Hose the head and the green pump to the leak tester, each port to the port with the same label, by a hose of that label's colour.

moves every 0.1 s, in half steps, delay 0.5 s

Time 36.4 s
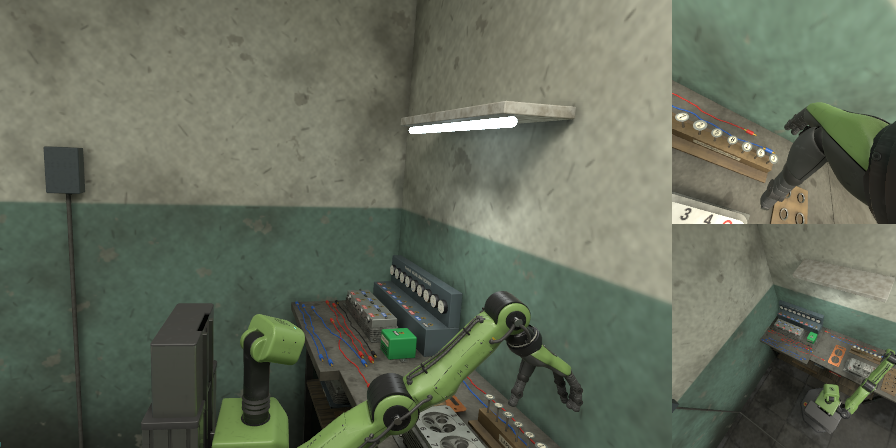C510 R608619454500600500599500512096t515488623i521606624m504606625r487607622e531620445

hold
Rm500498500
Ri498500500m500481499r500489501
Ri496500500m500456485r500458494
Ri495500500m502446462r502437467
Rm502461457r503451448
Ri498500500m502484471r502480459
Rr501497481
Rm500499494r500499493
Rt500501500i500499500m500500495r500500495
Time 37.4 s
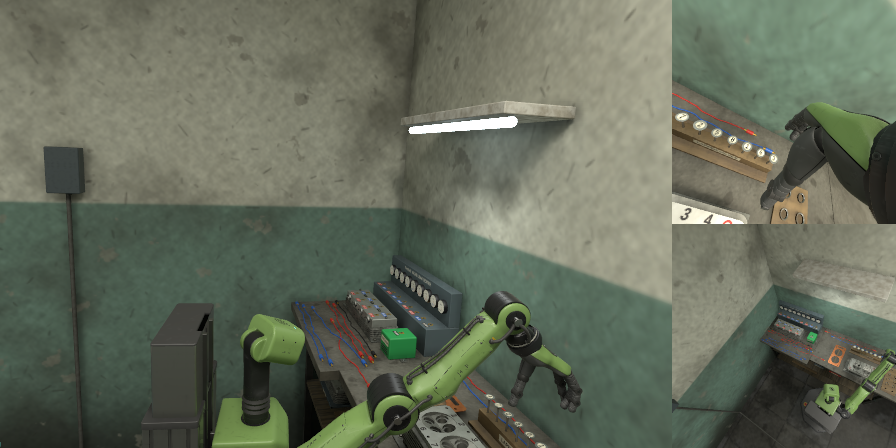C510 R608619454500600500599500512085t515488623i518605624m504570616r487575619e531620445

R496482500500500496500t500509501i500491501
R490456497501500487500t500514501i500488501r500501498
R479422495501500476500t500514499i500485495
R471396492502502467500t500512493i500486489
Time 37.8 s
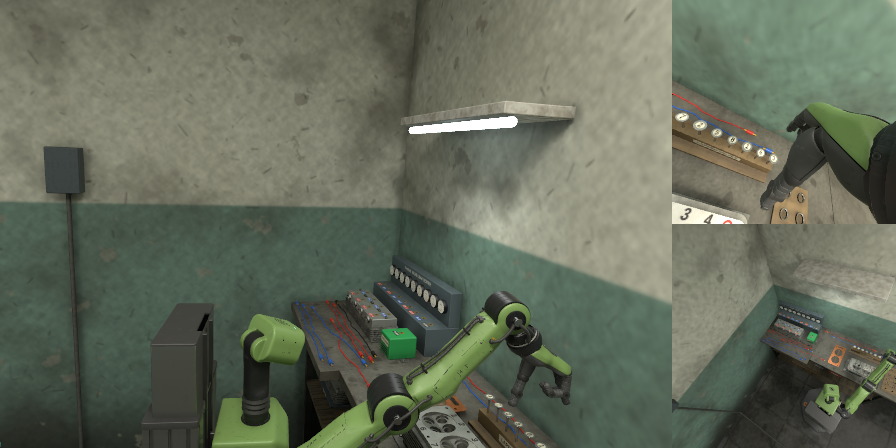C510 R608619454500600500599500512071t515488623i515605624m506544579r490539571e531620445

R463384487504502462500t500513485i500487484
R457380483503502460500t501510485i501490488
R455396473502502461500t501511489i501490494
R457420461501504463500t501511496i501490499
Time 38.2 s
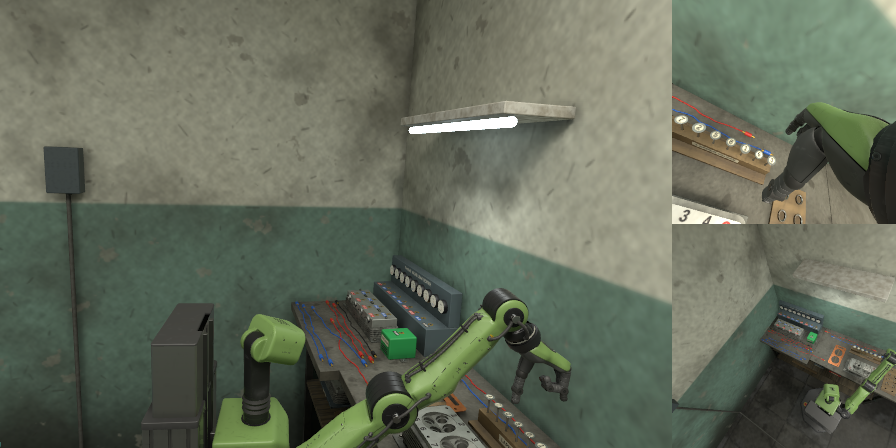C510 R607613453506600500599494512054t515499624i515594625m506544574r490540566e529618445

R460438453501506463500t501508499i501495500
R453442452503508458500t500502500i500497500
R439438453504510451500
R433444449504512445500t500500499
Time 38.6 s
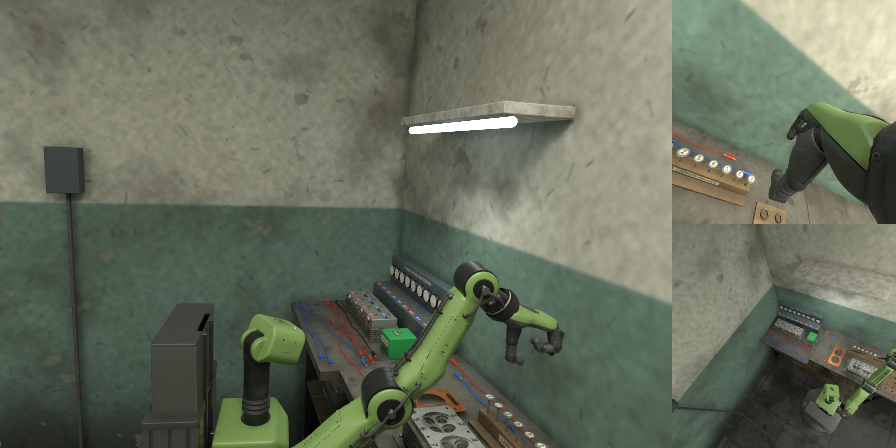C510 R601590451532595502594468511029t516515609i516576608m506544574r490540566e527615444

R433450445502514441500t500499499
R442466452501514448500t500504499i501494498m500500499r500500499
R456482466500512461500t500503500i500499500m500500501r500500501
R476494482500506478500t501505499i501496498m500500499r500500499
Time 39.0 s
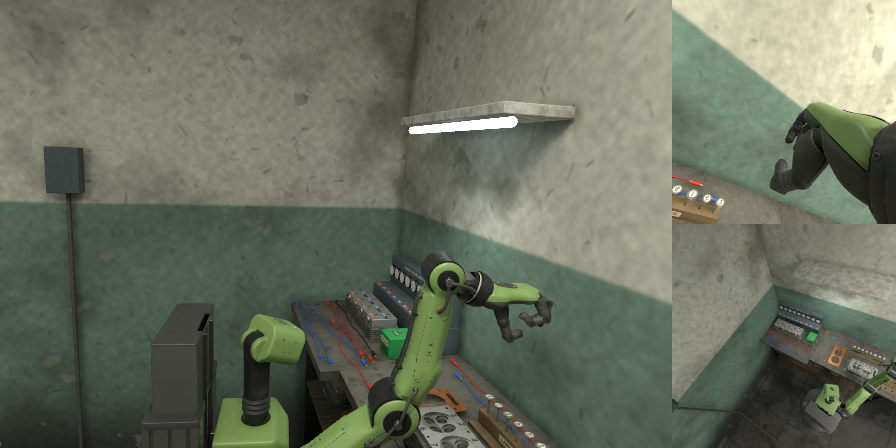C510 R592576441558581501581442506017t517524607i517569608m506544574r490540566e534623440

R493498492t500500501i499502501m500500501r500500501
hold
R499500498500500500500t500499501
Ri500501500
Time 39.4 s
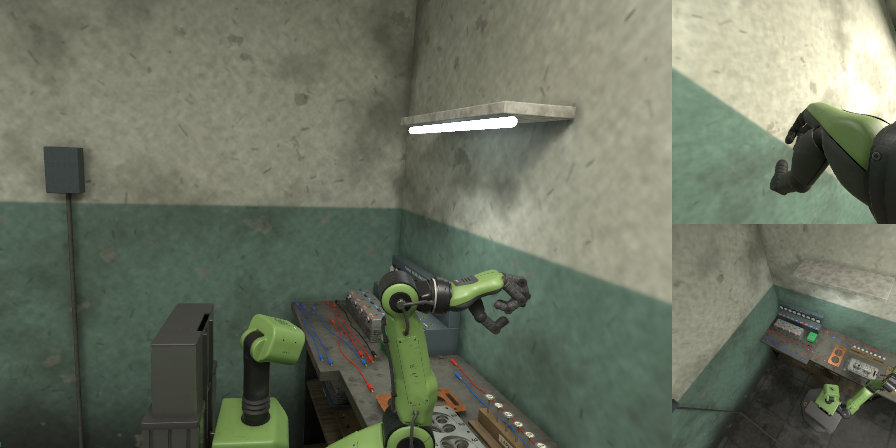C510 R580566431584554495554416498014t517525606i518565607m506543574r490540565e540632436

R500500500
R501498502
R501492502e500494500
R500486500e500486500
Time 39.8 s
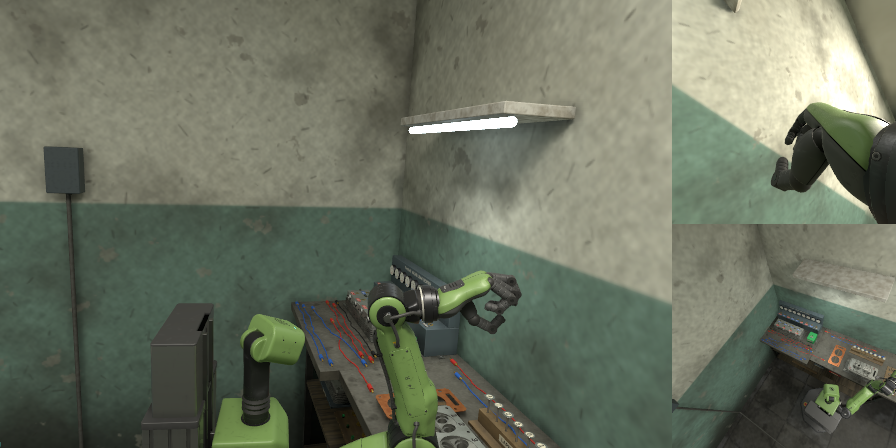C510 R578565430587548493548413497014t517526607i517567608m506543574r490540566e541633435

R500478500e502478499
R500472500e502472499
R500464500e502464499
R498458501e500458500
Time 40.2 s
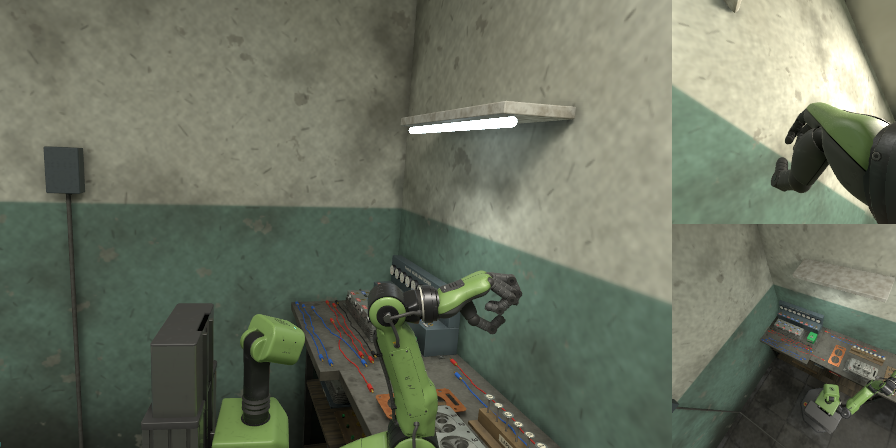C510 R578565430587548493548412497014t517527607i517567608m506543575r490540566e541633435

R498450501e498452501
R499446503e496448501
R501446502e496448501
R500450500e498450501
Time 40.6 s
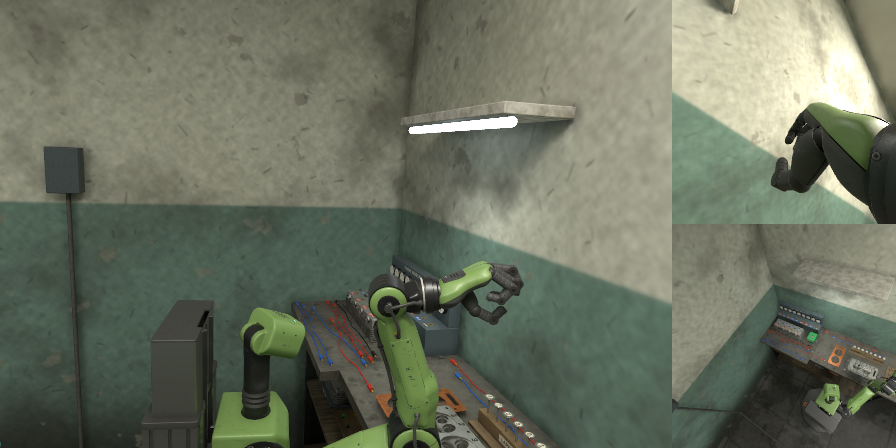C510 R578559429587548493548412497014t517527607i517567608m506543575r490540566e541627435

R500452500e500452500
R500450500e498452501
R501450502e498452501
R501454502e500454500
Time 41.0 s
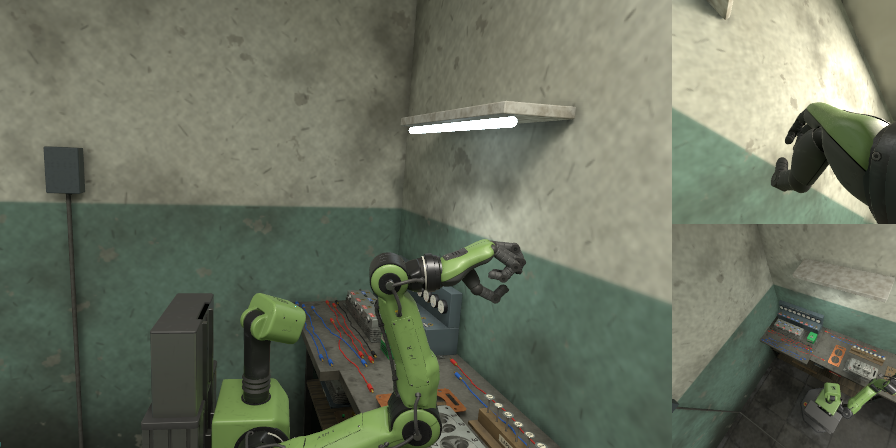C510 R578548430587548493548412498014t517527607i517567608m506543575r490540566e540616435

R500454500e500456500
R500458500e502458499
R498454501e500456500
R500452500e500454500
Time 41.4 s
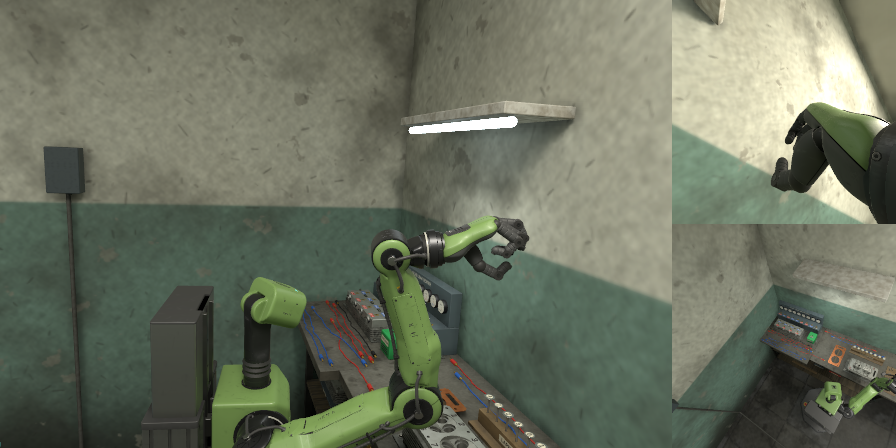C510 R578538429587548494548412498014t517527607i517567608m506543575r490540566e540606435

R500450500e498452501
R500454500e500454500
R499454503e500454500
R501452502e500452500
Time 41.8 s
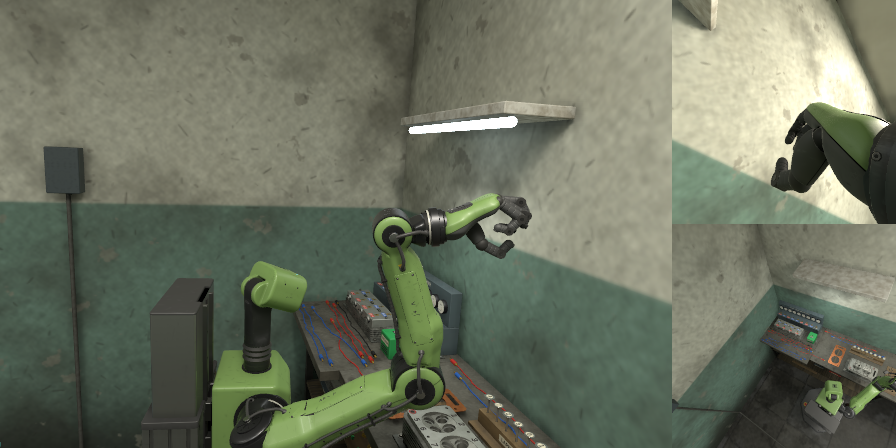C510 R578529429587548493548412497014t517527607i517567608m506543575r490540566e540597435

R501450502e498450501
R500454500e500454500
R498454501e500454500
R500452500e500454500
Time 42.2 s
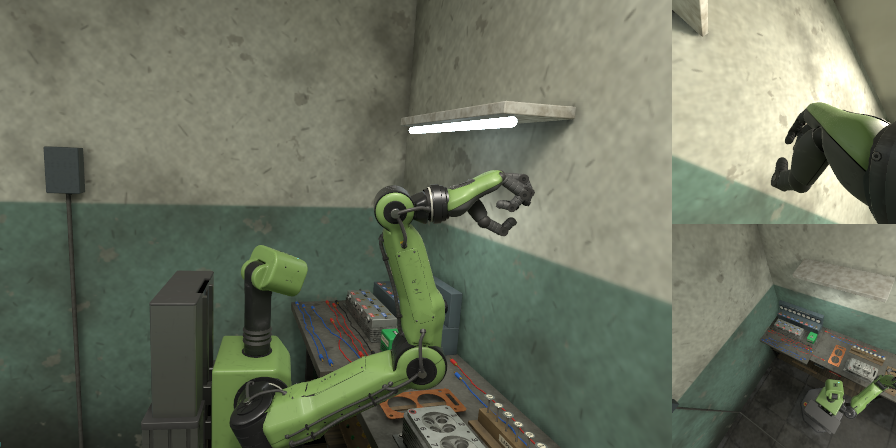C510 R578519429587548493548412497014t517527607i517567608m506543575r490540566e540587435

R500450500e500452500
R500452500e500454500
R500454500e500454500
R500452500e498452501
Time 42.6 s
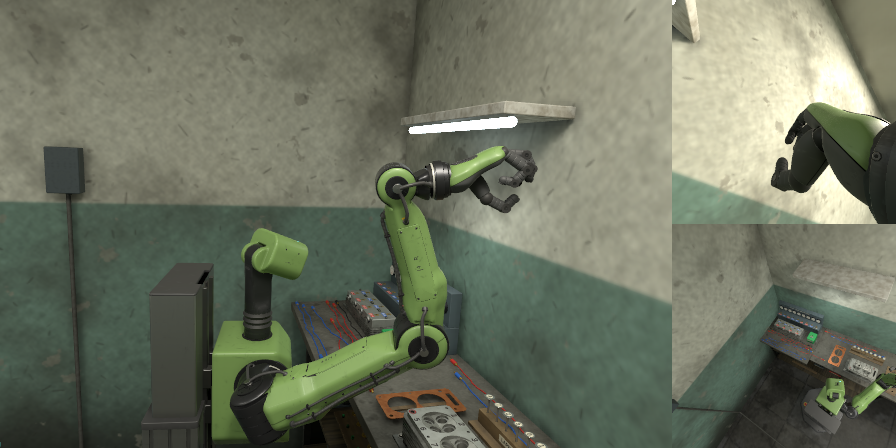C510 R578509429587548493548412497014t517527607i517567608m506543575r490540566e540578435

R501454502e500454500
R499452503e500454500
R499454503e500454500
R500450500e498452501
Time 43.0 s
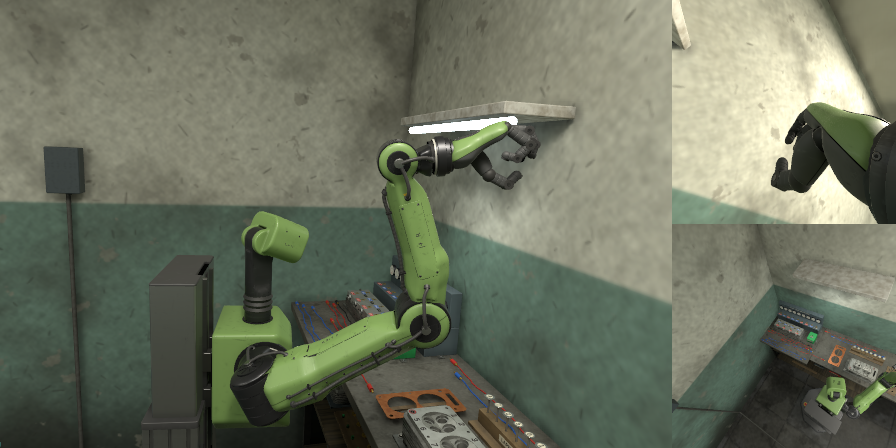C510 R578499429587548493548412497014t517527607i517567608m506543575r490540566e540568435

R500452500e500452500
R500452500e500452500
R500452500e500454500
R500454500e500456500
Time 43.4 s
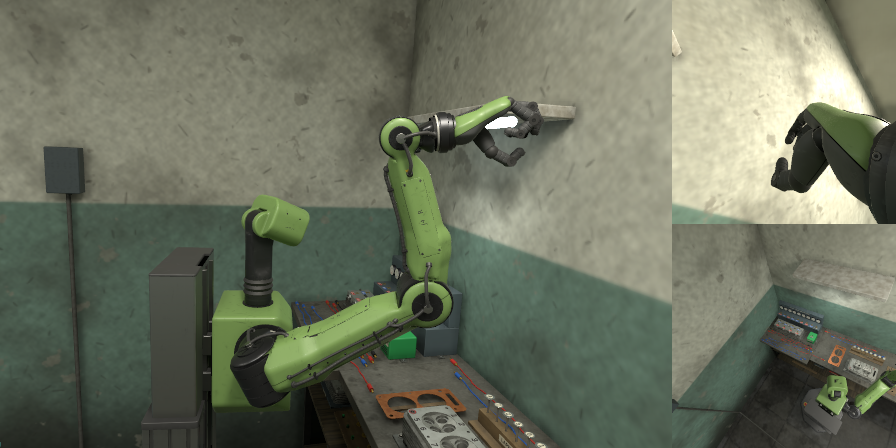C510 R578490430587548493548412498014t517527607i517567608m506543575r490540566e540558435

R498460501e502460499
R498468501e506468500
R500476500e506474500
R503482501e502482499
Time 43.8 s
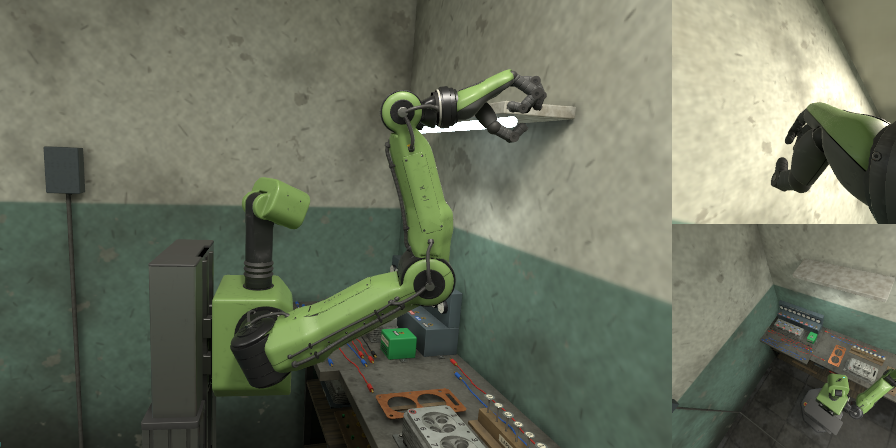C510 R578480429587548493548412497014t517527607i517567608m506543575r490540566e540548435

hold
R500496500
hold
hold
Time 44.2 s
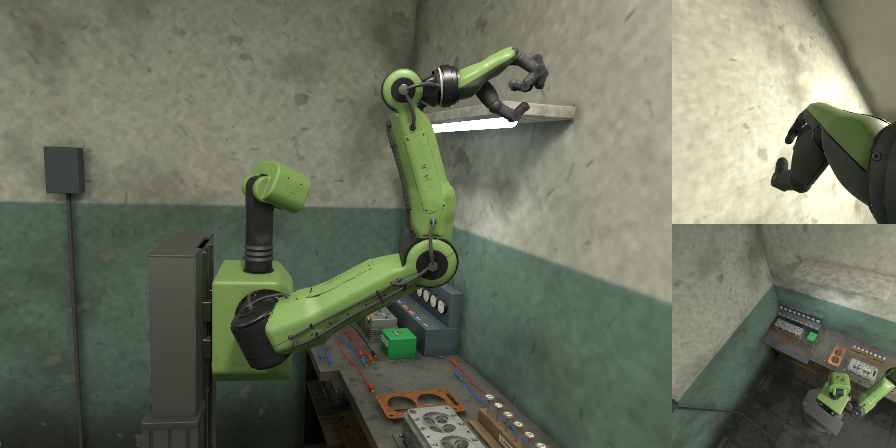C510 R578473430587548493548412497014t517527607i517567608m506543575r490540566e541541435

hold
R500498500 B500500498
B500500492
B500500483
B500500472
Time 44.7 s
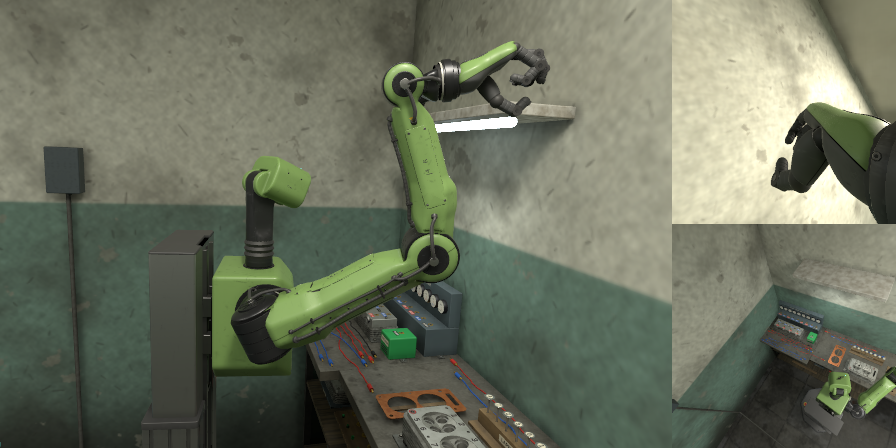C510 R578472430587548493548412497014t517527607i517567608m506543575r490540566e541540435

R497498497 B500500462
B500500453
B500500446
R499500498 B500500438
B500500431
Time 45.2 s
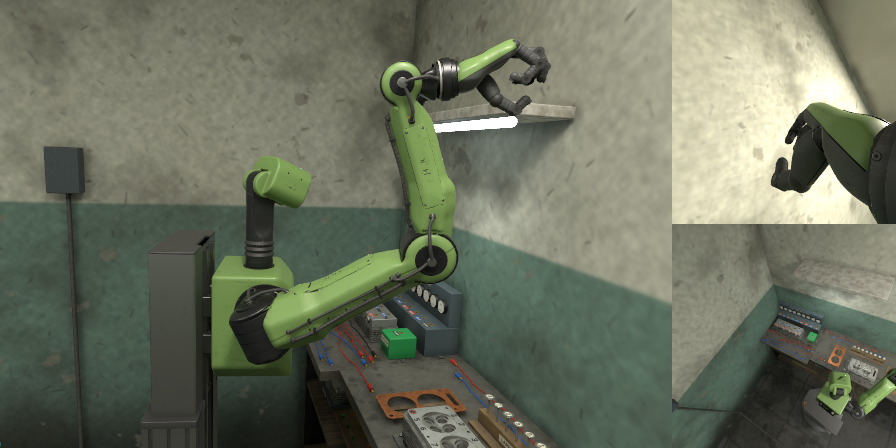C510 R576472424587548490548412495014t517527607i517567608m506543575r490540566e539540431

B500500425
R497498499500500500500 B500500421
B500500417
B500500415
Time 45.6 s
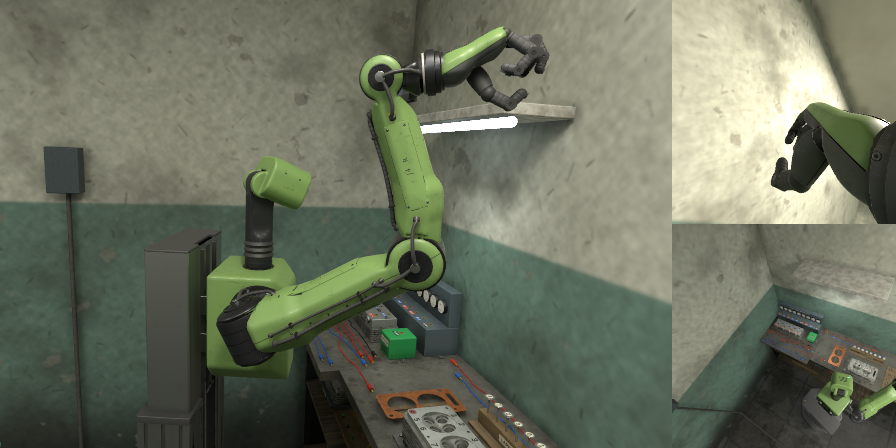C510 R566472405584548477547412488014t517527607i517567608m506543575r490540566e530540418

R498500501 B500500414
B500500413
B500500414
B500500416
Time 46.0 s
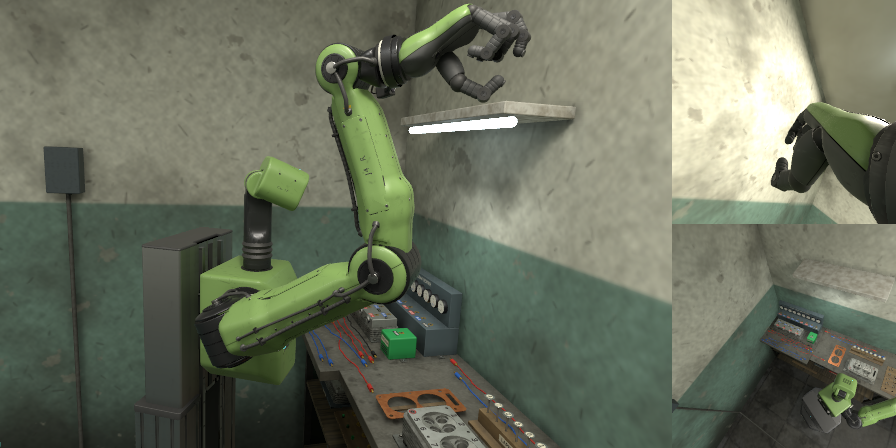C510 R545472380577548459543413478014t517527607i517567608m506543575r490540566e513540400

B500500421
B500500425
B500500431
R503500501 B500500438
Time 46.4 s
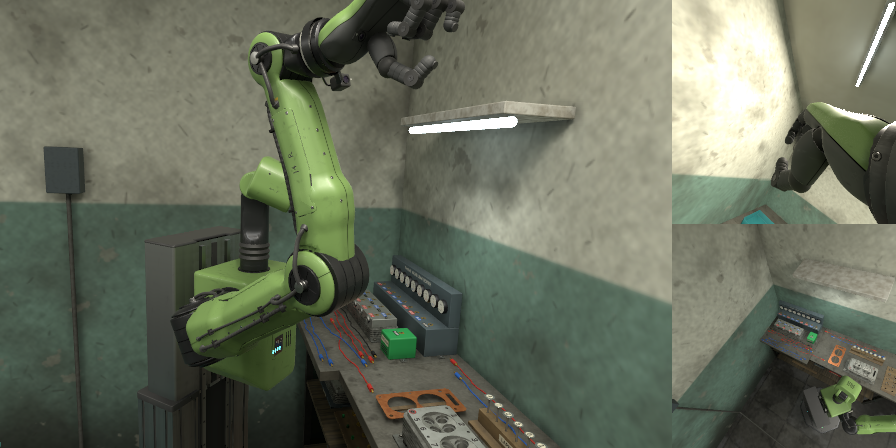C510 R517472358565548441536413468014t517527607i517567608m506543575r490540566e491540386

B500500446
B500500454
B500500462
R503500501 B500500472
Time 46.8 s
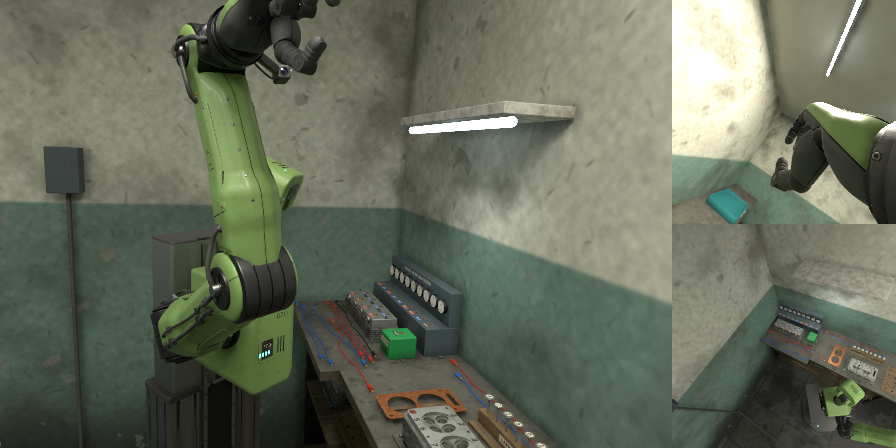C510 R488472346550548428529413461014t517527607i517567608m506543575r490540566e469540379

B500500482
B500500492
R504500500 B497500498
B491500501
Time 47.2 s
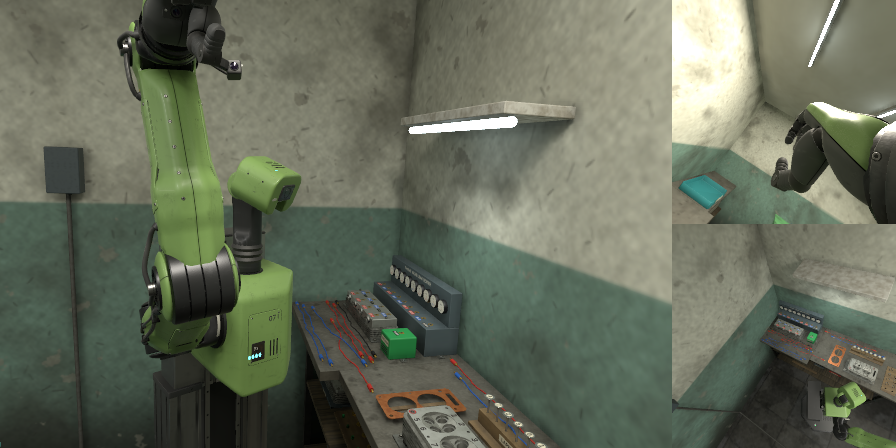C510 R469472341540548422523412458014t517527607i517567608m506543575r490540566e454540376

B483500501
B476500501
R494496507 B469500500
B462500500
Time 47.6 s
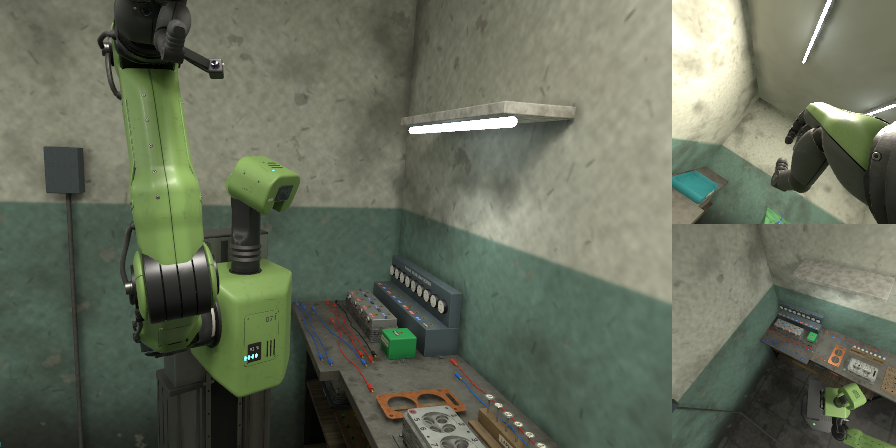C510 R465472341538548421522412457014t517527607i517567608m506543575r490540566e451540376

B456500500
B450500501
B445500501
B439500501
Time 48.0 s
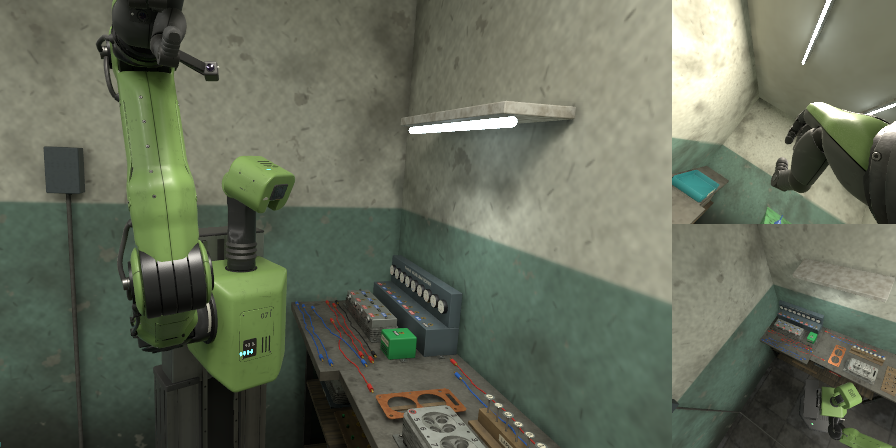C510 R460472348538548421522412457014t517527607i517567608m506543575r490540566e446540383

B435500500
B431500500
B429500500
B426500501
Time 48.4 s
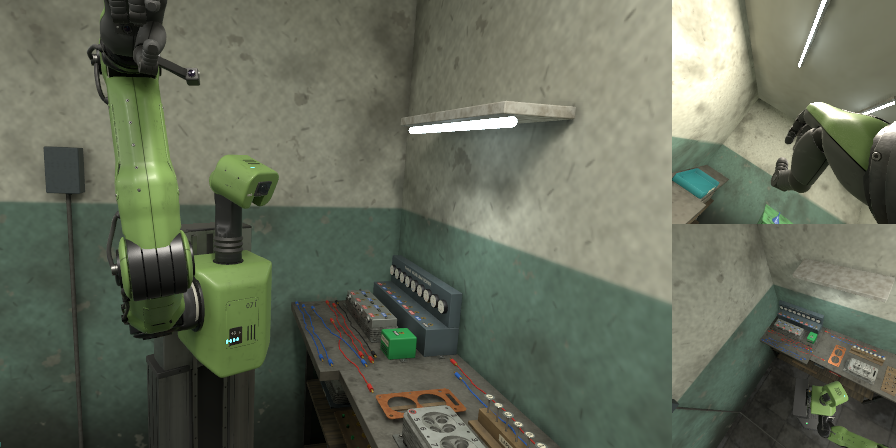C510 R448472364538548421522413457014t517527607i517567608m506543575r490540566e434540399

B424500501
B423500501
B423500501
B423500501
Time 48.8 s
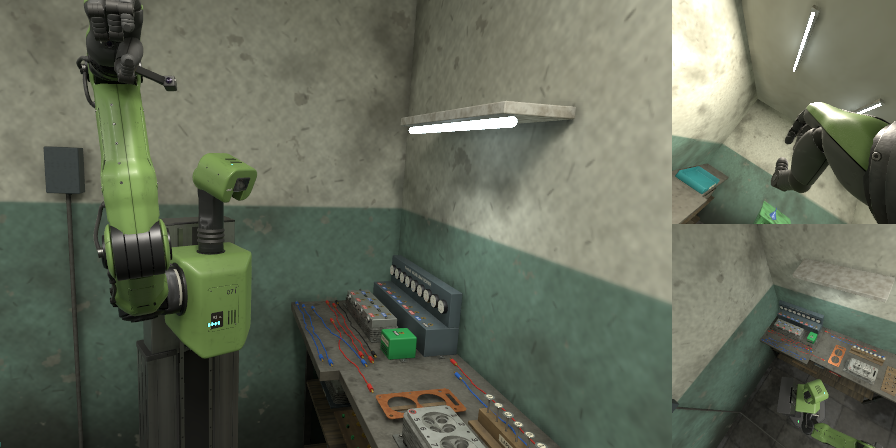C510 R431472386538548421522412457014t517527607i517567608m506543575r490540566e417540421

B425500501
B427500500
B429500500
B432500500
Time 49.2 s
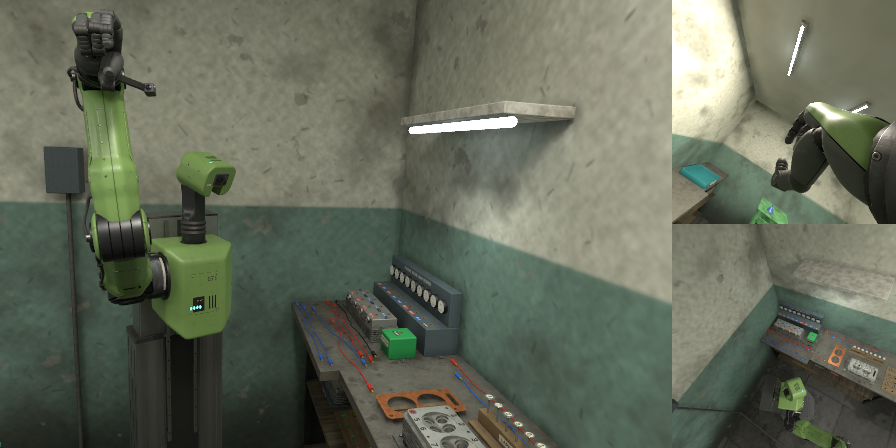C510 R412472411538548421522412457014t517527607i517567608m506543575r490540566e398540446

B436500501
B441500501
B446500501
B451500500
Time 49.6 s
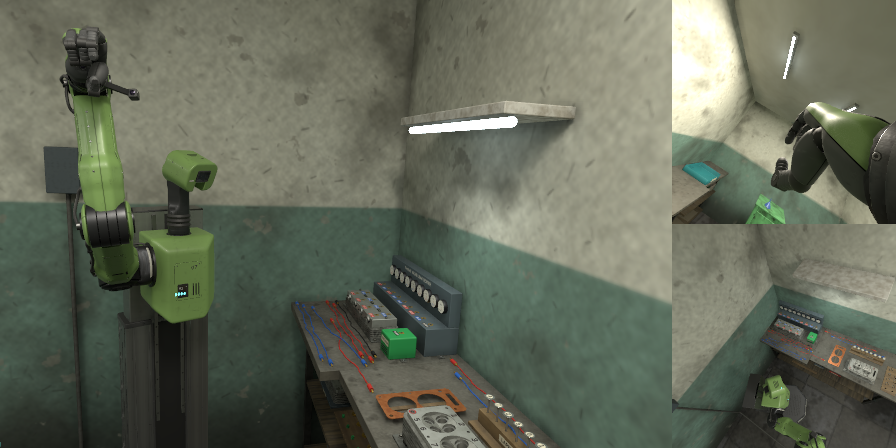C510 R394472435538548421522412457014t517527607i517567608m506543575r490540566e380540470

B457500500
B464500500
B471500500
B478500500
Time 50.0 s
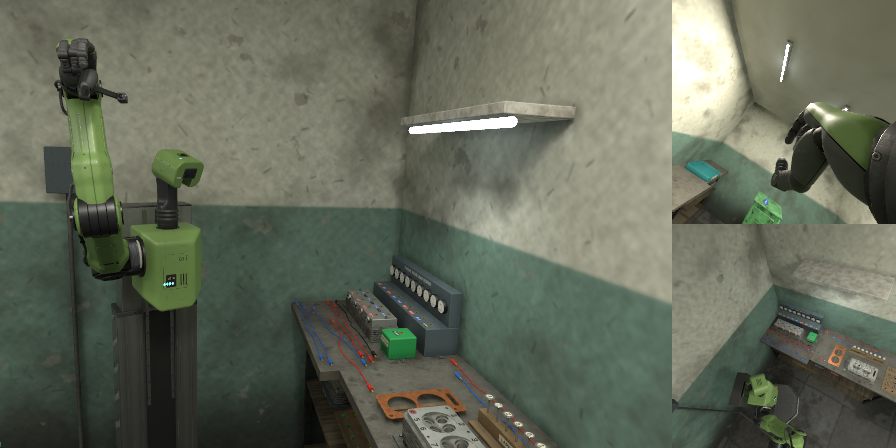C510 R379471455538548421522412457014t517527607i517567608m506543575r490540566e365540490

B486500500
B493500500
B498500502
B500500506
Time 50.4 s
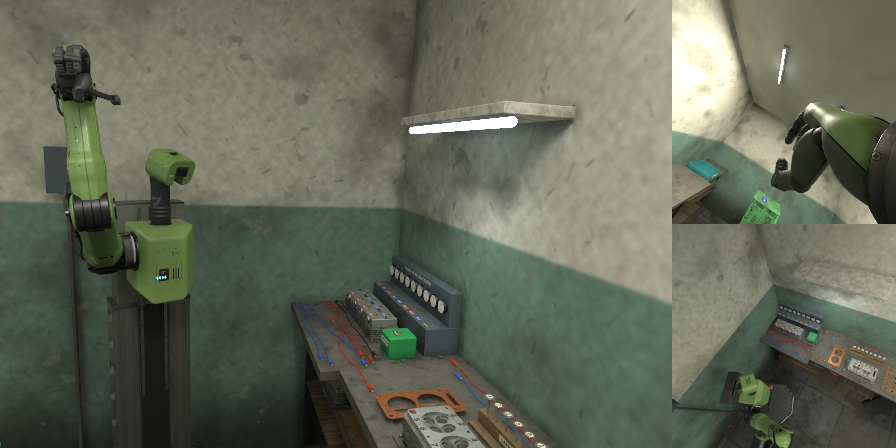C510 R370471468538548421522412457014t517527607i517567608m506543575r490540566e356540502

B501500511
B500500517
B500500522
R503500501 B500500528
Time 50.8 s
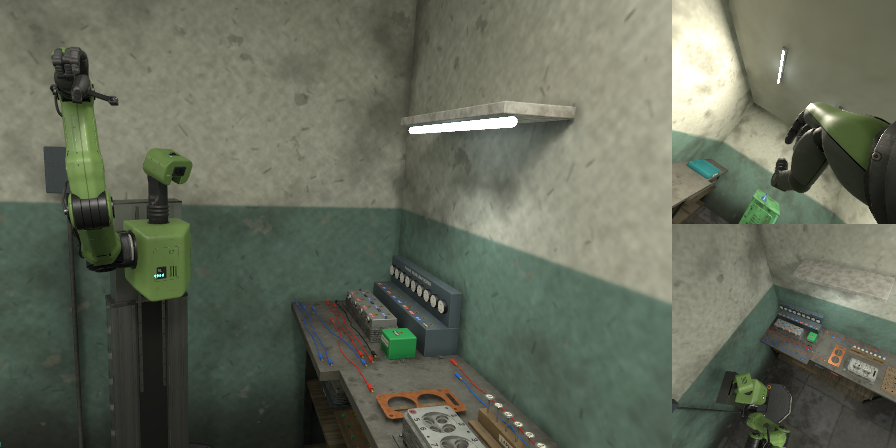C510 R368471471538548421522412457014t517527607i517567608m506543575r490540566e353540506

B500500532
R504500500500500500500 B500500538
B500500542
B500500547
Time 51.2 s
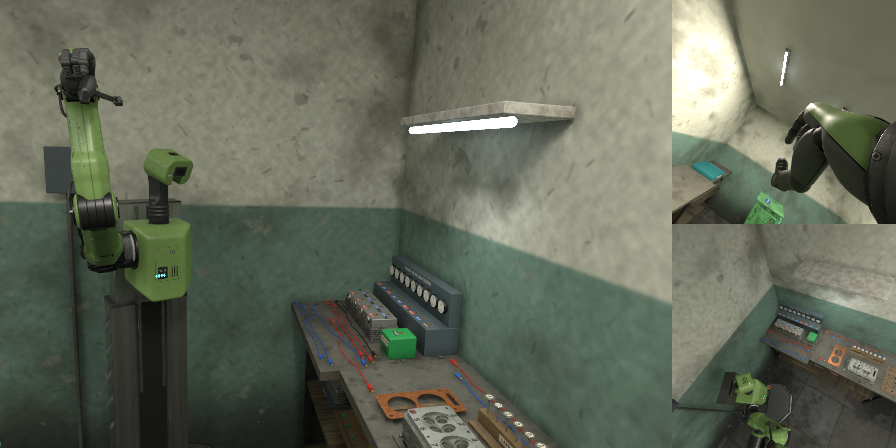C510 R374472471542548423524412458014t517527607i517567608m506543575r490540566e358540506

B500500552
B500500557
B500500561
B500500564
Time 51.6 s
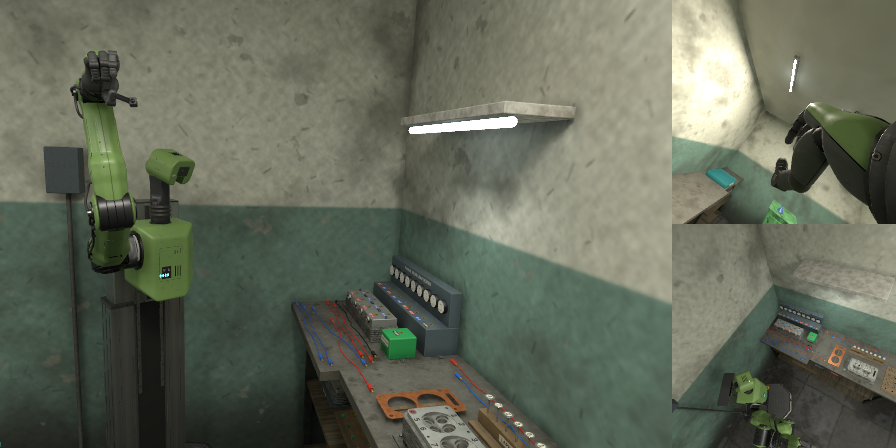C510 R389472475550548428528412461014t517527607i517567608m506543575r490540566e369540508

B500500568
R501500502 B500500572
B500500576
B500500578
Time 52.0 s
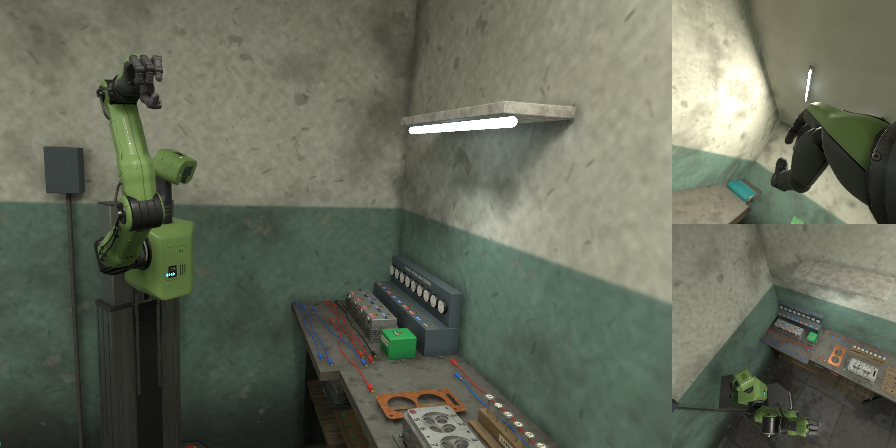C510 R410472483560548437534412466014t517527607i517567608m506543575r490540566e385540513

B500500581
B500500583
R501498502 B500500586
B500500588
